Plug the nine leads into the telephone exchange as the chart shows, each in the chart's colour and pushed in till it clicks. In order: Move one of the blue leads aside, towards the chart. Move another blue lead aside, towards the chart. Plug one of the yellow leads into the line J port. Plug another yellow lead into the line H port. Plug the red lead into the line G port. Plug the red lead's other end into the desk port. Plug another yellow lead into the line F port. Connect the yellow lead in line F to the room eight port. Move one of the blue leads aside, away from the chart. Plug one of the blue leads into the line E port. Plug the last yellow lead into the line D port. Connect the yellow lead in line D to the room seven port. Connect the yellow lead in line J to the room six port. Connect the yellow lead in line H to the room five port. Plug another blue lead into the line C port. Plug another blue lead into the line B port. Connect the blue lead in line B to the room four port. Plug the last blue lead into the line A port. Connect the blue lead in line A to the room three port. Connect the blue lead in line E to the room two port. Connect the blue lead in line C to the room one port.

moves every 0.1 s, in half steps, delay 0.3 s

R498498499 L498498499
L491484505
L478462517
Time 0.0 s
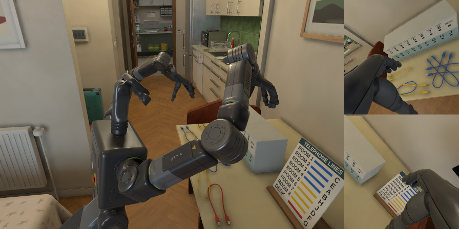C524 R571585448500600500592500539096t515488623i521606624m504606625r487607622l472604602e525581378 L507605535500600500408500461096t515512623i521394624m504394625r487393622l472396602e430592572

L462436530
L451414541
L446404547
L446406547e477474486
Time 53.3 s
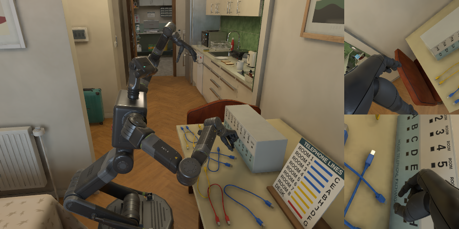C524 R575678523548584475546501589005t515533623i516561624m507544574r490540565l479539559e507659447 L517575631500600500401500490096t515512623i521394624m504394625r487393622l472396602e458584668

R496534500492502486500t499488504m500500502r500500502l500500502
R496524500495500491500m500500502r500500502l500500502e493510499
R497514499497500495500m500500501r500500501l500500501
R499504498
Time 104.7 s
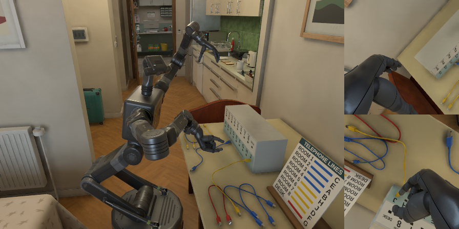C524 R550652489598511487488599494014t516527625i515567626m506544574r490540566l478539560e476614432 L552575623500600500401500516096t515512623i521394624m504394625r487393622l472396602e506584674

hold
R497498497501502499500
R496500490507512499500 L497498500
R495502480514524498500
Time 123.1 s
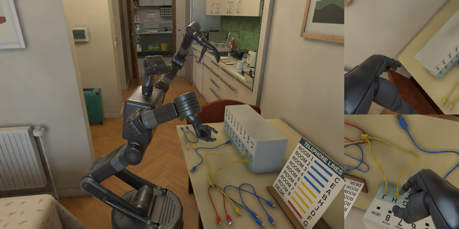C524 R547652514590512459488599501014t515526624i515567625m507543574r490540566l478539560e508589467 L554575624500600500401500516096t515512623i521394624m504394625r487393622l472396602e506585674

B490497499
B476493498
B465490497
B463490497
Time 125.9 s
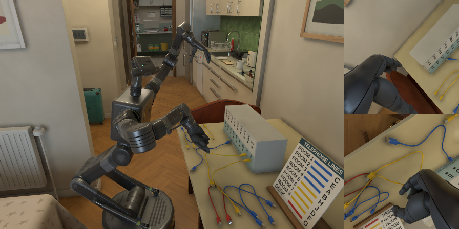C524 R533654480560547435516572567014t515526624i515567625m507543574r490540566l478539560e461608433 L538575621500600500401500516096t515512623i521394624m504394625r487393622l472396602e491585672

R507504418538548491500
R508510415536550491500
R508514415531552489500
R508518412530554488500
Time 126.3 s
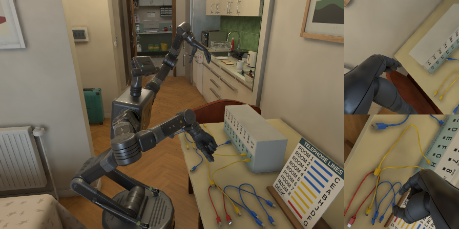C524 R535655463539565435546548575014t515526624i515567625m507543574r490540566l478539560e448616427 L538575621500600500401500517096t515512623i521394624m504394625r487393622l472396602e491585672

R505524410530554488500
R503530408527554488500
R503536408524554485500
R501544408522556485500
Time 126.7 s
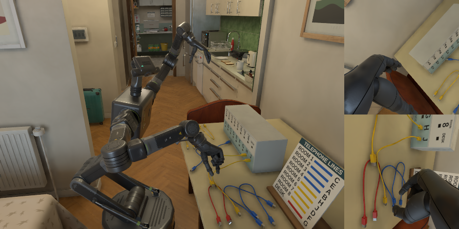C524 R536660442518580443579523557014t515526624i515567625m507543574r490540566l478539560e438623425 L538575621500600500401500517096t515512623i521394624m504394625r487393622l472396602e491585672

R499544415519552485500e486508497
R499536435513540488500e492502500
R500522456506526492500
R498510480502512496500
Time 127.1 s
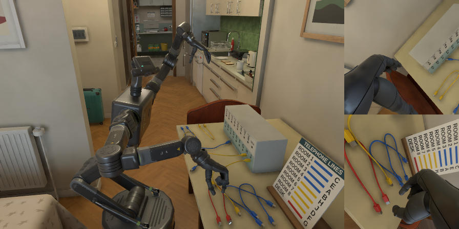C524 R536668424506588453596508528014t515526624i515567625m507543574r490540566l478539560e434626425 L538575621500600500401500517096t515512623i521394624m504394625r487393622l472396602e491585672

R499502496
hold
hold
hold
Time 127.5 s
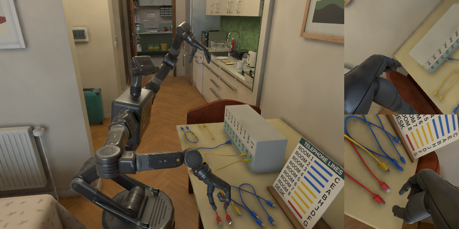C524 R536674414503591458600500507014t515526624i515567625m507543574r490540566l478539560e433627424 L538575621500600500401500516096t515512623i521394624m504394625r487393622l472396602e491585672

hold
R500496506
hold
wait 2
R498510504489502500500i500501500
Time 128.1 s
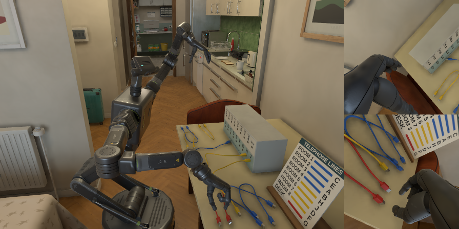C524 R536674414503591458600500507014t515526624i515567625m507543574r490540566l478539560e433627424 L538575621500600500401500516096t515512623i521394624m504394625r487393622l472396602e491585672

R498524507477502499500t500507499i501494499m500500499r500500499l501500499
R497534511469500499500t500502500i500499500m499500500r500499500l501500500
R497536511465500498500t500505499i500496499r500500499
R498540510465500498500t501513496i501488497m500500498r500500498l500501498
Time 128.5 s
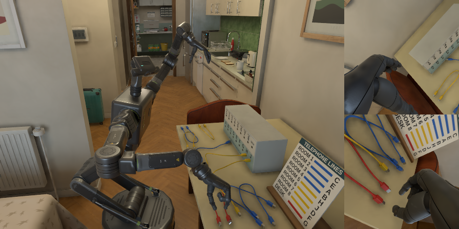C524 R536675414503589455600500506014t515526624i515568625m507543574r490540566l478539560e433627424 L538575621500600500401500517096t515512623i521394624m504394625r487393622l472396602e491585672

R500542508466500496500t500501500i500501500m500501500r500501500l500501500
R498538507475500497500t501506499i501495499m500501499r500500499l500500499
R498532504484500498500t499491502i499507502m500500502r500500501l500500501
R499524501490500498500m500500501
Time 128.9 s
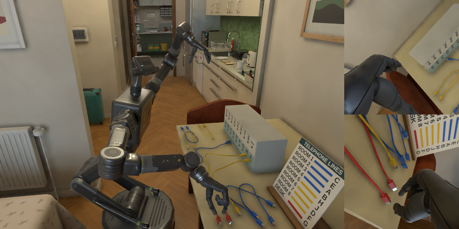C524 R536684415503574433600501506000t516537622i516559623m506543573r490540565l479539558e437629425 L538575621500600500401500516096t515512623i521394624m504394625r487393622l472396602e491585672

R499514501r500500501
R499504501497500500500t500497501
hold
hold
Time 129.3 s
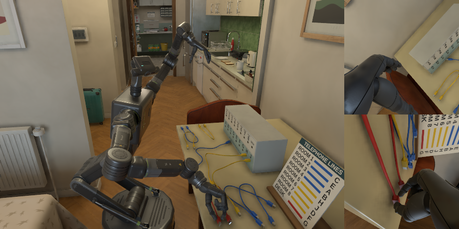C524 R536690416504566425600500506007t515531623i516563625m506543574r490540565l478539559e440630425 L538575621500600500401500517096t515512623i521394624m504394625r487393622l472396602e491585672

Rt500504500i500499500
Rt500506500i500497500
hold
R499498501t500505500i500496500
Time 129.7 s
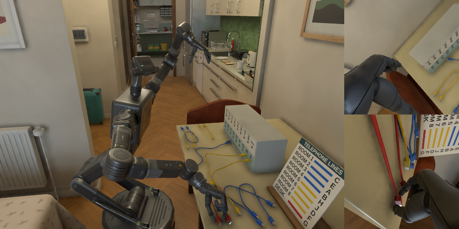C524 R536691416504565424600500506011t515528624i515565625m506544574r490540566l478539559e441630425 L538575621500600500401500517096t515512623i521394624m504394625r487393622l472396602e491585672

Rt500505500i500496500
Rt500505500i500496500
Rt500501500i500499500
Rt501510496i502491497m500500499r500500499l501500499
